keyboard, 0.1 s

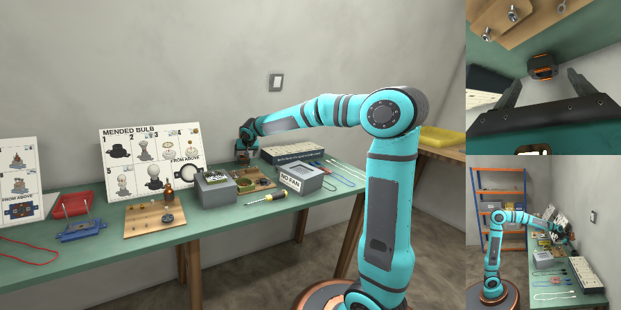R 76 448 1087, -7 80 60, -99 0 -12, 92. Camera 521, 1 39 92, 100 -2 0

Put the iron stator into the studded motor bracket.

> f5 w4
